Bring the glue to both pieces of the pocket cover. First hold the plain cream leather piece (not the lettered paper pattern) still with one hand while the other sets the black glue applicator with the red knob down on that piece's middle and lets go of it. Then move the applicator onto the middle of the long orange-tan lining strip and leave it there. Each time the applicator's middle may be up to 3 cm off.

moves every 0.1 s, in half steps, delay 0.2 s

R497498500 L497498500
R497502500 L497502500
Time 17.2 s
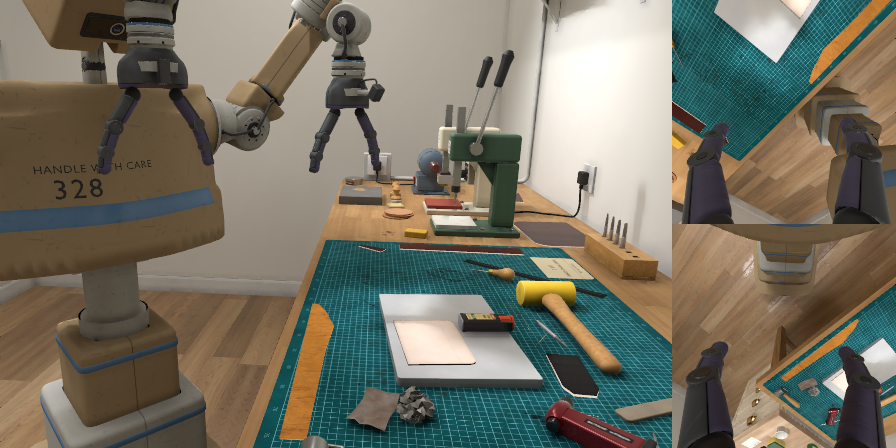C514 R439524432500600500577500564126t500426646i500574647e382457422 L506532488500600500423500436126t500575646i500426647e493460542

R496514501e511522494 L497512500e487506499
R496530501e516544490 L497528500e477516497
R496544499e517556489 L497542500e477528497
R497552500e517558483 L497550500e487534499
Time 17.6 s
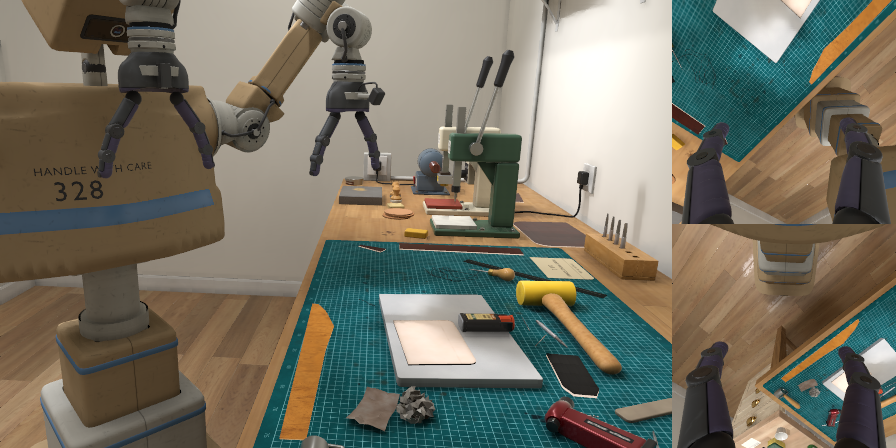C514 R439527432500600500577500564126t500426646i500574647e383459421 L507534488500600500423500436126t500575646i500426647e493461542

R497550500e513554487 L496546501e490536499
R496544501e507548493 L496542501e493538499
R496540501e504544499 L496540501e494538497
R497538500e504542499 L497538500e496538496
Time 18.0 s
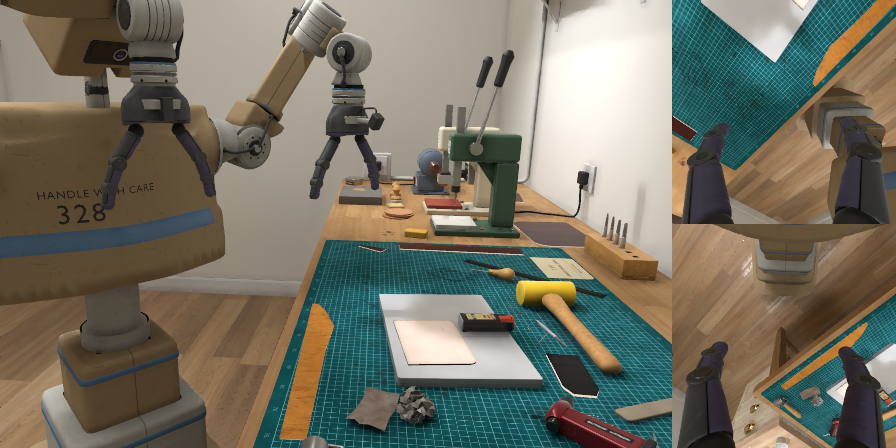C514 R439537432500600500577500564126t500426646i500574647e386470418 L507545487500600500423500436126t500575646i500426647e489467542

R497538500e503542500 L497536500e499540496
R497538500e501542499 L497538500e500542497
R496540501e503544497 L496540501e500542497
R496540501e503542497 L496538501e500542497
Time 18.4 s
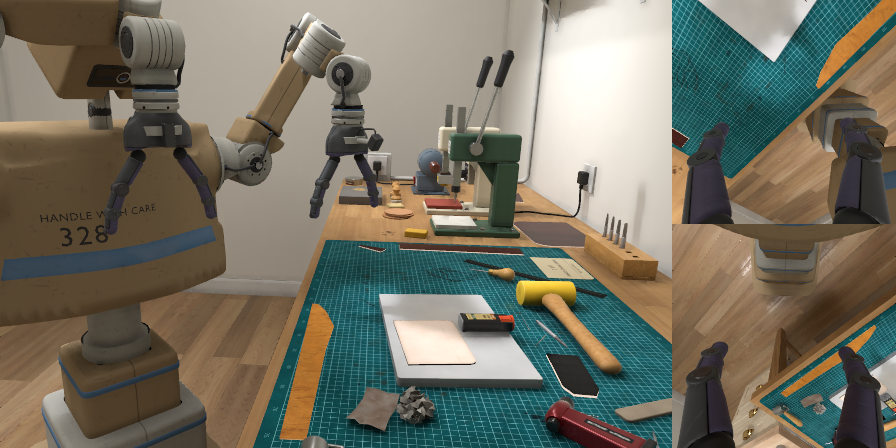C514 R439546432500600500577500564126t500426646i500574647e386479417 L507554488500600500423500436126t500575646i500426647e488475542

R496534501e501540501 L496532501e499540496
R496520501e499530510 L497518500e494532497
L497504500
hold
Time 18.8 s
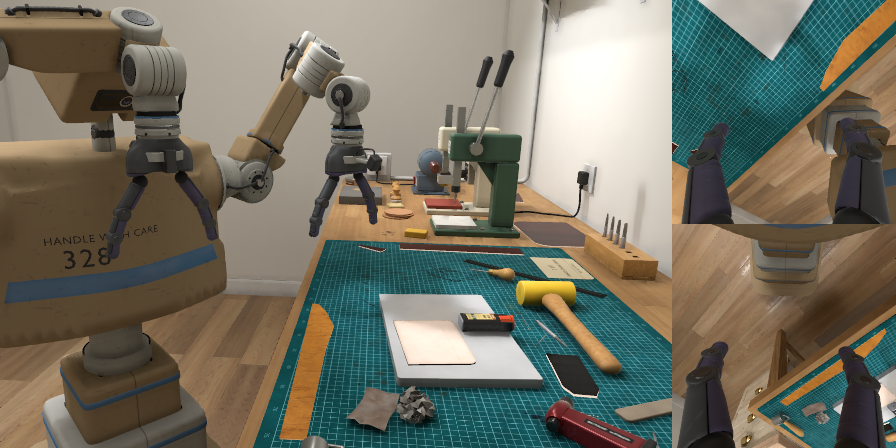C514 R439554432500600500577500564126t500426646i500574647e386488417 L506562488500600500423500436126t500575646i500426647e487484542

hold
hold
hold
R506502497506506497500t500508500i500492500 L506500494497496497500t500492500i500508500
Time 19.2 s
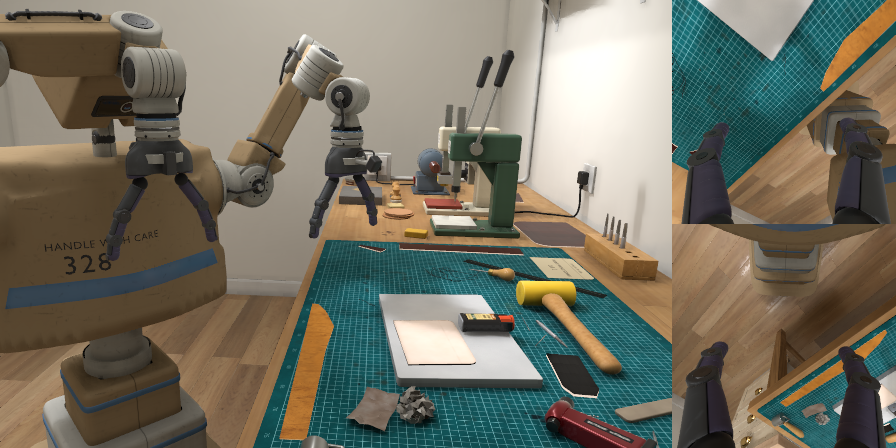C514 R439554432500600500577500564126t500426646i500574647e386489418 L506562488500600500423500436126t500575646i500426647e487486542

R517504497508512494500t500512500i500488500 L514504486494494497500t500488500i500512500e523512494
R530508493514518492500t500511500i500489500e506514475 L525508477492490497500t500489500i500511500e537522494
R540512491520522491500t500509499i500490499e506516469 L533510473489486494500t500491500i500511500e544526493
R544512490521526490500t500506500i500489500 L540512466487484493500t500493500i500511500e545528491
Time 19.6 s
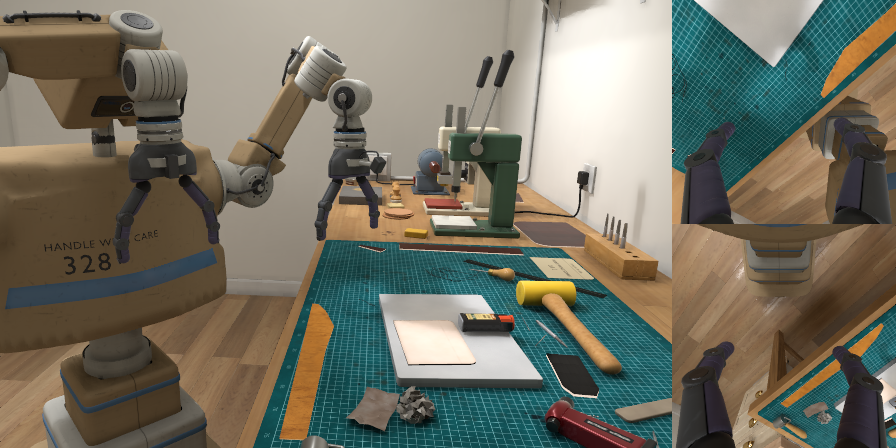C514 R442555432502600504580496559113t500435646i500564647e387490416 L509563486501600497425499434113t500565646i500435647e488487542

R547512490523526489500t500505500i500489500 L545512460484482493500i500511500
R548514489523528489500t500506500i500488500 L549514459483480492500t500495500i500511500
R549514490524528487500t500507500i500489500 L551512458484478490500t500494500i500511500
R551514491523528489500t500508500i500489500 L551512458484478490500t500493500i500511500e533522479
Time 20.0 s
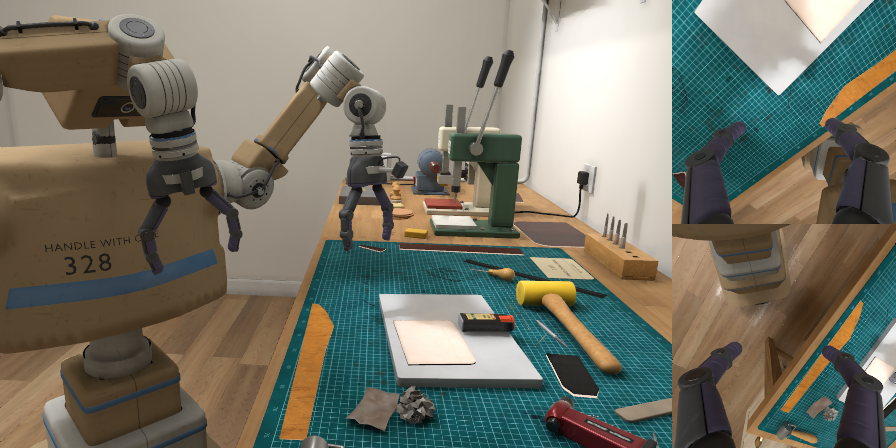C514 R452558430510598519589482542093t500443646i500552647e389495408 L518566478506599488434495425092t500557646i500448647e497492540

R551514489524528490500t500508500i500488500 L552510456486478489500t500492500i500511500e534526477
R552514490524528490500t500508500i500488500 L552510456486478489500t500492500i500510500e528520475
R549514490524528490500t500508500i500488500 L549508456487478487500t500492500i500505500
R549512490524528490500t500508500i500488500 L548508455486478486500t500492500i500504500
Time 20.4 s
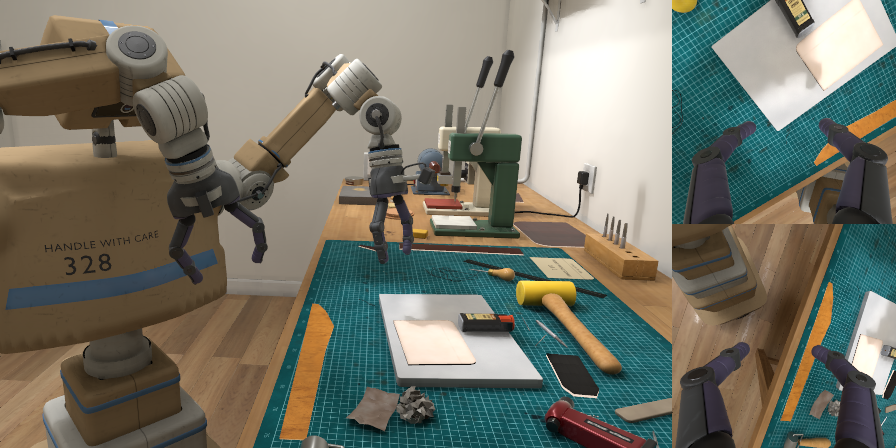C514 R464562428522592532594472519070t500452646i500539647e393503400 L530569469515597480446491416071t500548646i500460647e503496536

R549512490524528490500t500508500i500488500 L547508456487478487500t500492500e520518466
R552514490524528490500t500512500i500487500 L548506455487478487500t500499499i500506499e524522462
R552514490524528490500t500512500i500494500 L545506455487478487500t500489498i500520496e520520458
R552512490524528490500t500512500i500494500 L544506456489478486500t500496499i500506499e518520453
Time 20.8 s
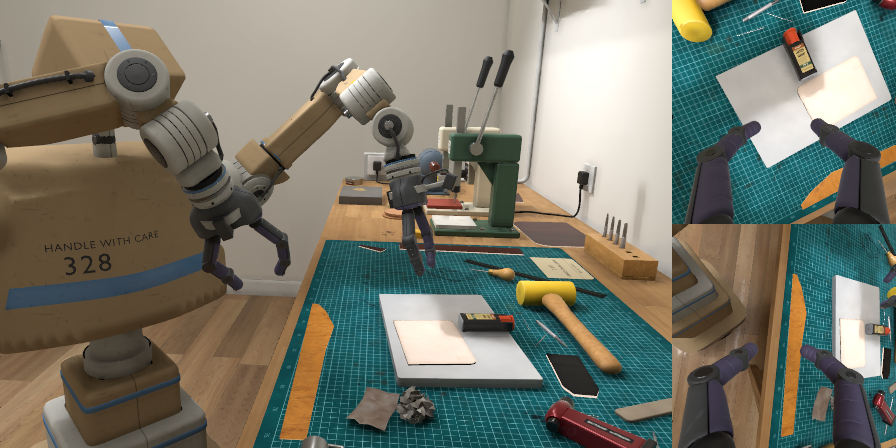C514 R476565426534584541593465494046t500462646i500525647e395512394 L541571459526593475459487409057t500539646i500465647e506498530

R549512490523528491500t500513500 L540506458492478486500t500486498i500513497e516520450
R549512490523530491500t500503499i500493498 L537504458493478487500t500501501i500489502e514520446
R548514491524528490500t500511496i500481492 L531504460493480487500t500503501e510520448
R547512490524528490500t500504499i500495498 L524504467494482489500e506516452
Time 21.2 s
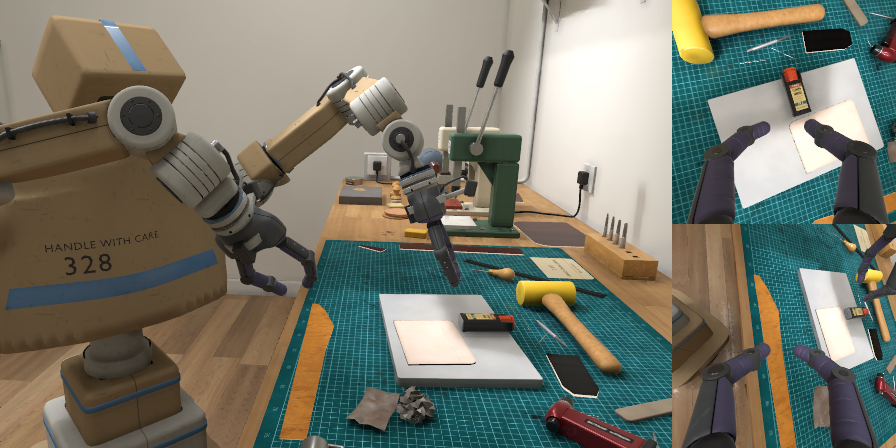C514 R488568424548575547588463469024t500478646i500518647e398522390 L552573450538589475473484405035t500529645i500478645e510502521

R549512490524528490500t500512497i500489496 L520502472497484489500e503516452
R549510490524528490500t500499502i500510504 L516500476499486490500e507524459
R545512491525528491500 L511502483497488492500e514534466
R545512491524528493500 L507502487497490494500e516534473
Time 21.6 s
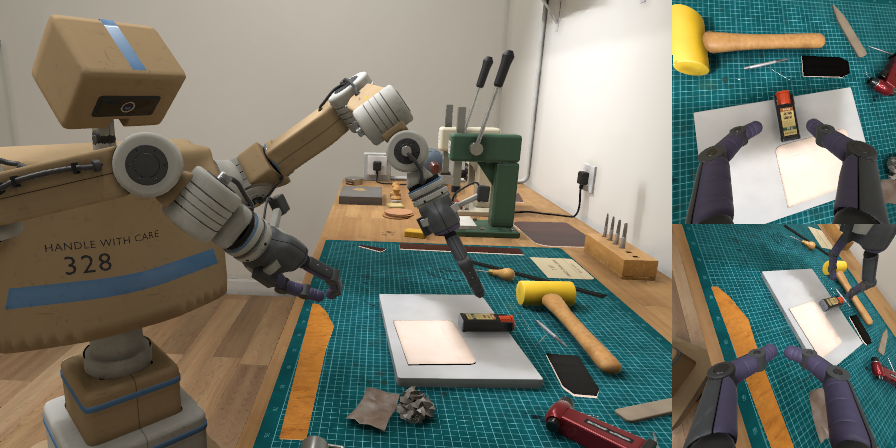C514 R499571422561563548577466446004t500486644i500507643e400532388 L558574443547585478485483403051t500535646i500466647e511505512

R545510491524528493500 L504500490499494496500e511528477
R542510491524528490500 L501498496500496497500e506516483
R542510491524528490500
R540508491523528491500i500501500
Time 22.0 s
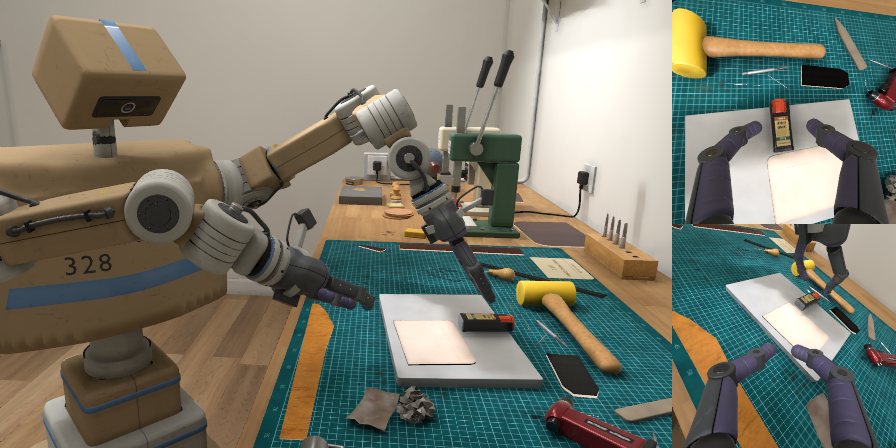C514 R510574420573552544563475426017t500482646i500516646e403541388 L560575441551583480490482402052t500535646i500466647e514511507

R540510491524528493500
R535508493523526491500
R533508493523526491500
R524504496518522493500
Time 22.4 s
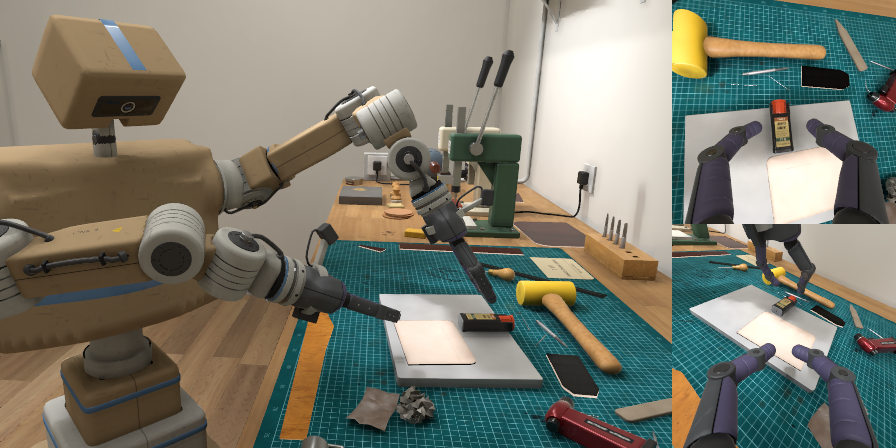C514 R520576418583541537546486412018t500482646i500517646e405550390 L560575441552583480491483402052t500535646i500466647e514512506

R518502496514518494500
R513502496511516494500
R508502497508512497500
R501500499504506499500
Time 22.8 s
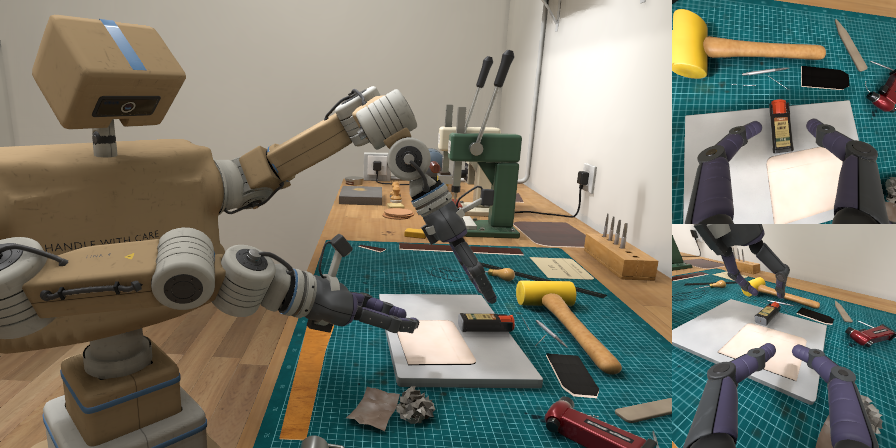C514 R525577416590534529532496405018t500482646i500517646e406557393 L560575441552583480491483402052t500535646i500466647e514512506

R497498500
hold
hold
hold
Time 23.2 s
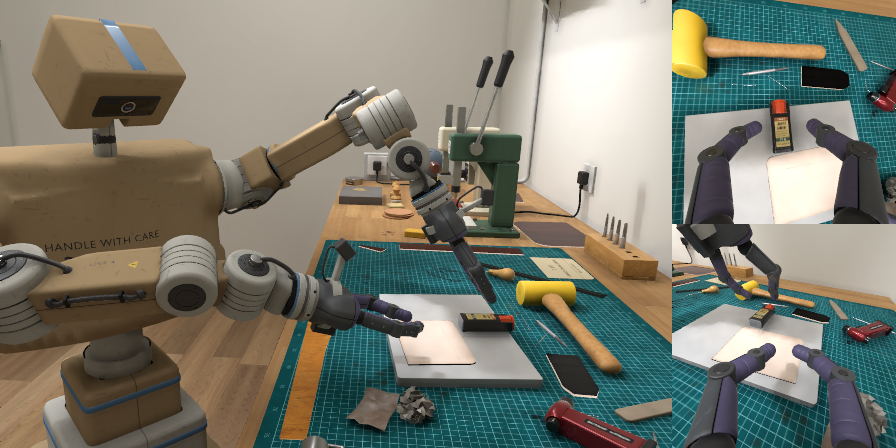C514 R527578416591532526528499404018t500482646i500517646e406559394 L560575441552583480491483402052t500535646i500466647e514512506

hold
R496496501 L494496500
R493494501 L493494501
R492492503
L496494501
hold
R497498500
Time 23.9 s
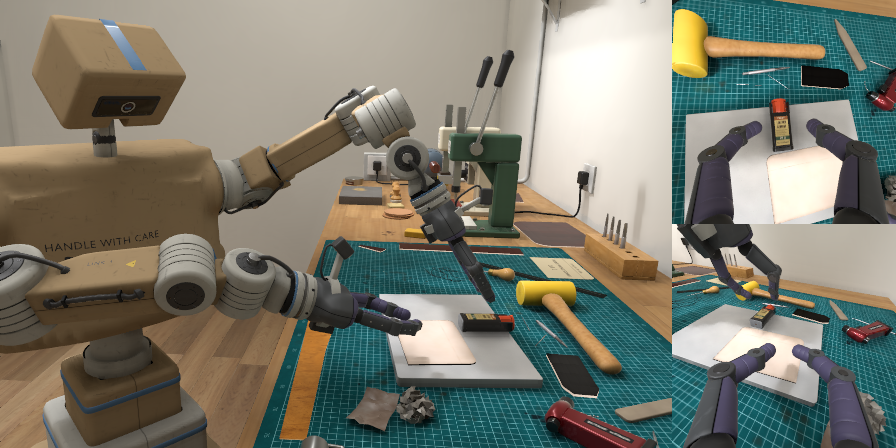C514 R526577416591532526528499404018t500482646i500517646e406559394 L559575441552583480490483402052t500535646i500466647e514511506

Rt500505500i500496500 L497502500t500499500i500501500
R497502503 L500518500504500501500t500495499i500508498e507522484
R500506506i500496500 L501534499506498503500t500499500i500501500e513536476
R501510507501502501500t500502499i500497499 L501544499507498504500t500494499i500510498e516546473
R501510507t500507497i500490496 L501544499507498504500t500500501i500500501e514548475
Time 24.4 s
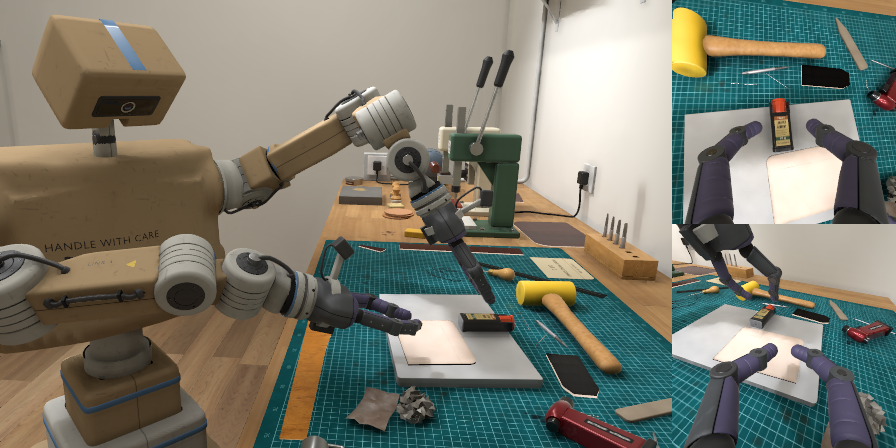C514 R526578416591532526528499404013t500486646i500515646e406559394 L560576441551584481491483402049t500533646i500468647e515513505

R501514507501504501500t500503499i500496499 L499536501t500494499i500508498
R501514507t500506498i500490497 L497524500501498501500t500496501i500503501
R499512507500502500500t500509496i500487494 L496508501
R499512507500502500500t500496502i500505502 L496500501500500500500t500496500i500502501
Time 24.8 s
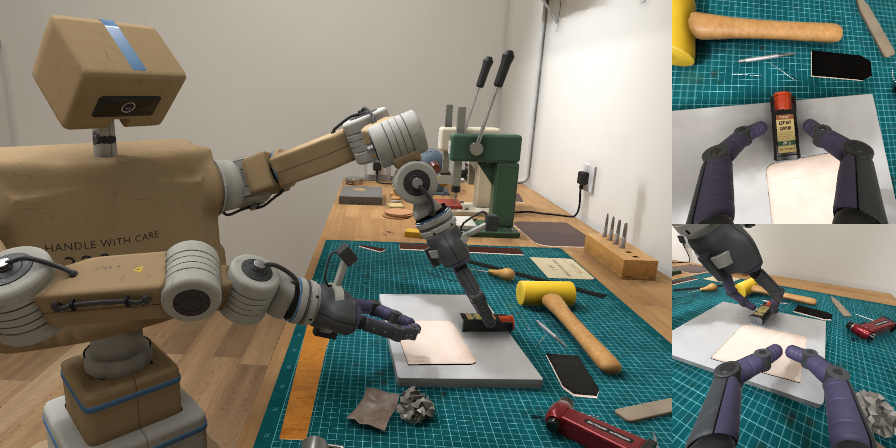C514 R528581417591533525526500404000t500491644i500508644e407560396 L561585440549586486492488401040t500530646i500473646e517521502

R499510504 Lt500495500i500504501
R499510504 Lt500495500i500505500
R499510501501502501500 Lt500499500i500501500
R497510503i500501501 Lt500494498i500510497
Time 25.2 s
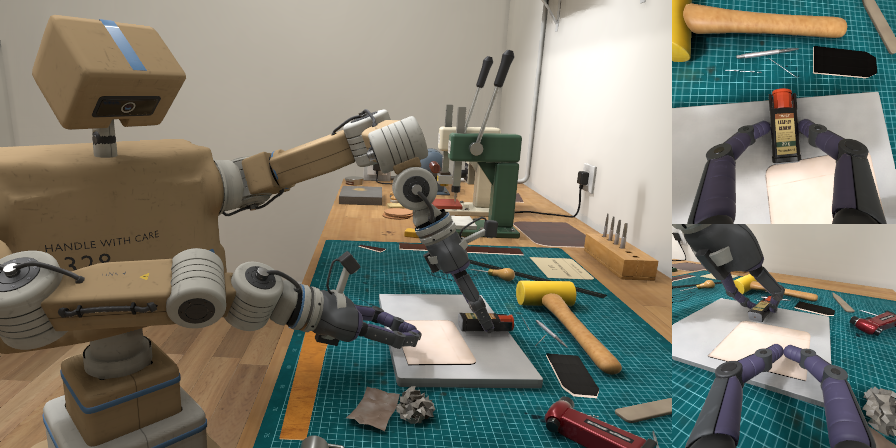C514 R528584418591533524525500403002t500490645i500509645e408562397 L560587440549586486493488401031t500525646i500476647e518522501

R497508503500500500500 Lt500488496i500518493
R497506503 Lt500485494i500523490
R496506501 L496488501500504500500i500522491
R496506501 L494480503500508500500t500487495i500520493
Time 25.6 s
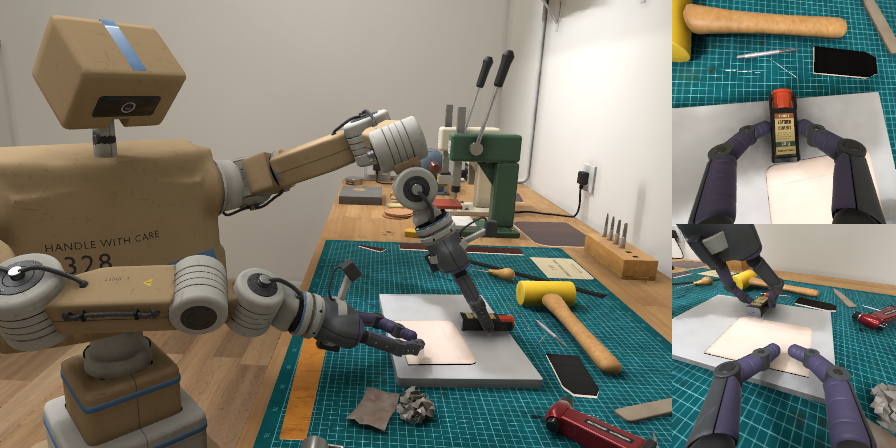C514 R529587419591534523525501403008t500488646i500512647e408563398 L560587440549586486493488401028t500523646i500478647e518522501

R496504501 L494474503500514500500t500492498i500513497e496480516
R496502501 L493474504500520500500t500493498i500510497e494474520
R494502500 L492474503500522500500i500511497e497480523
R494502500 L492478503500518500500t500493498e499486518
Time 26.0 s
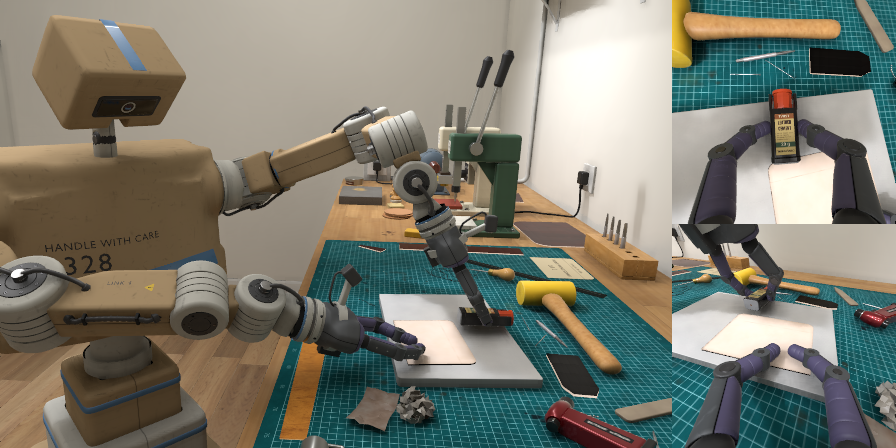C514 R529589419591533523525500403008t500488646i500512647e408564399 L560584440548586483487488402028t500523645i500478646e517519504

R496500501 L494480503500512500500e497488511
R496500501 L496482501500508500500e494488506
L496488501
hold
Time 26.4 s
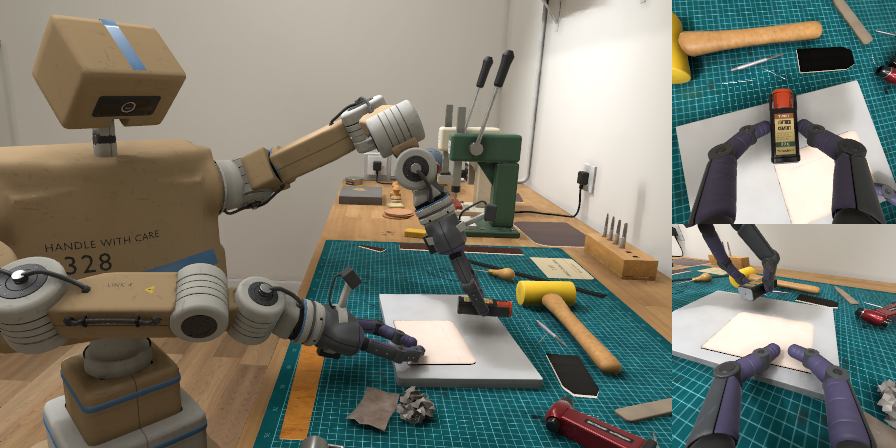C514 R529589419591533523525500403008t500488646i500512647e408565399 L559580441546586477475488404028t500523646i500478647e517515508

hold
R496502501 L480492492500504500500
L460490480500508500500e487484487
R494504500 L442492470500514500500
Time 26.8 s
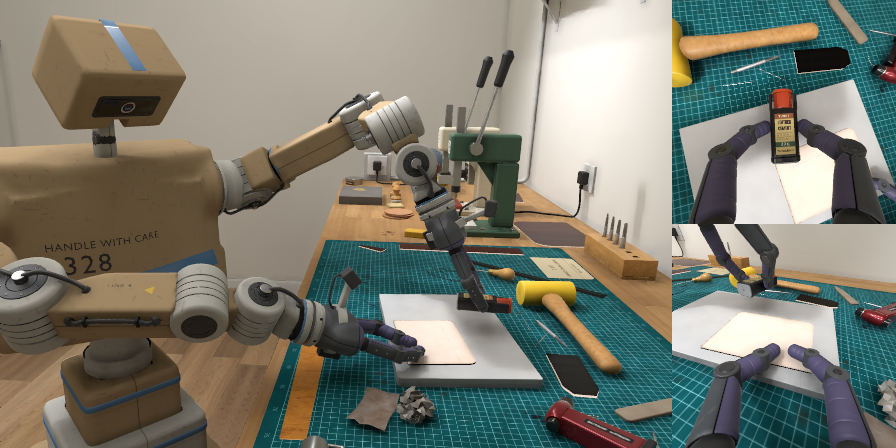C514 R529589419591533523525500403008t500488646i500512647e408565399 L559579441545586476473488404028t500523646i500478647e516514509

Ri500500499 L432496466500518500500
L434506465500520500500e497504483
Rt500499500 L446518472500518500500t500492498i500512496e506518483
R497504500 L460528480t500493498e510526484
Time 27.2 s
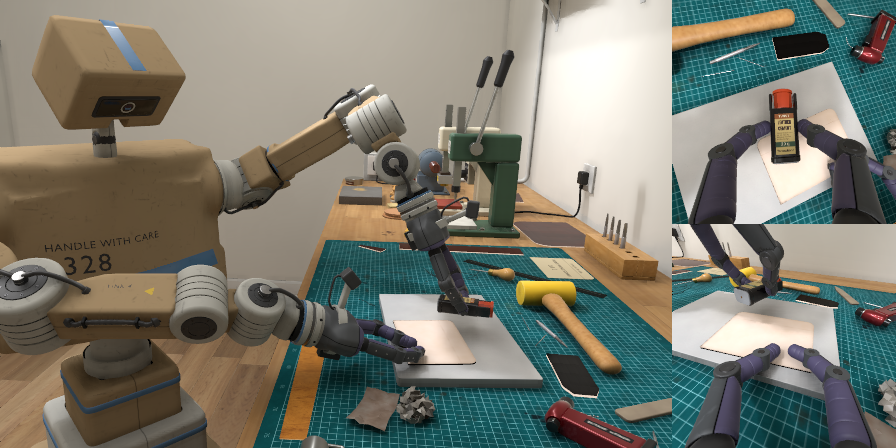C514 R529590419591533524525500403008t500488646i500512647e408565399 L549578435543586472464488407028t500523646i500478647e514511507

Ri500499500 L475528489499504501500e510526487
L486526494e508522489
Rt500504499i500495498 L493518499
Rt500508497i500489496 L494508500
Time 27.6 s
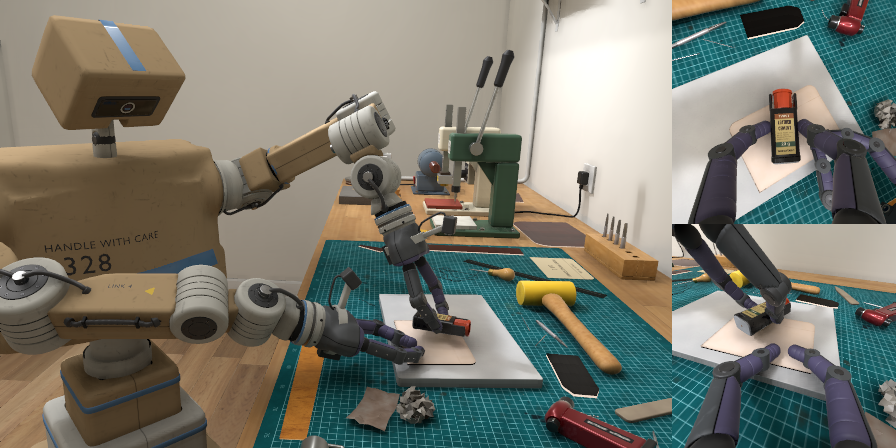C514 R529590419591533524525500403008t500488646i500512646e408565399 L540584430540586469457488411028t500523646i500478647e515515504

Rt500509496i500487494
Rt500508497i500490496
Rt500504499i500497499
Rt500501500i500502501 Lt500495499i500508498
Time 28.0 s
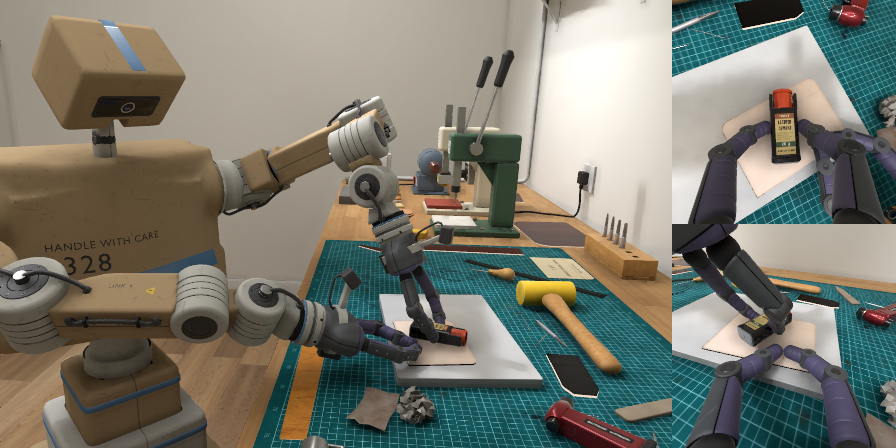C514 R529590419591533524525500403000t500492644i500505643e408565400 L539587430540586469457487411028t500523646i500478646e516516504

Rt500500501i500503502 Lt500498499i500503499
Rt500499501i500503502 Lt500501500i500499500
Ri500503502 Lt500503500i500497500
Lt500503500i500497500
Lt500503500
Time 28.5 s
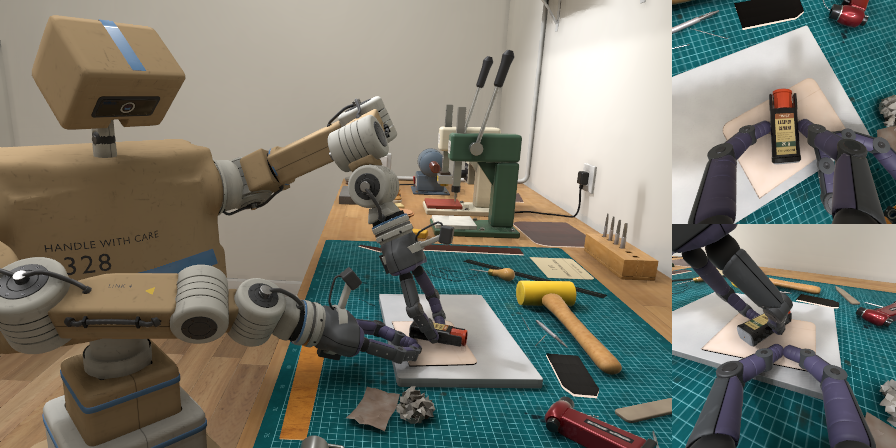C514 R529590419591533524525500403000t500492645i500507644e408565400 L539587430540586469457487411030t500524646i500477647e516516504

Lt500501500i500498500
Rt500499501 Li500498500
Ri500503501 Lt500505500i500493500
L497488500t500507500i500492500
L496478501
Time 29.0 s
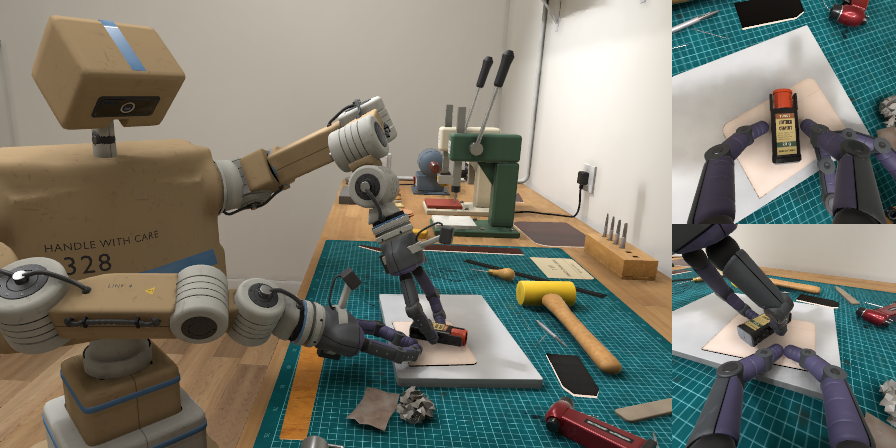C514 R529590419591533524525500403000t500492645i500507645e408565399 L540587430540586469457487411037t500527646i500474647e516516504

L494468503
L493466504e497494500
L493468504e497496500
L493476504e499498499
